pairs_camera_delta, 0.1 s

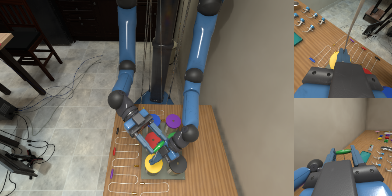R 34 154 467, 67 66 -35, -74 55 -39, 49. L 27 298 655, -70 67 27, -49 -72 49, 1. Camera 1748, 1 -57 -82

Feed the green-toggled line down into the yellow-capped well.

R: position x=+0 y=+8 z=+10 grip=-10 | L: position x=+0 y=+7 z=+10 grip=-1
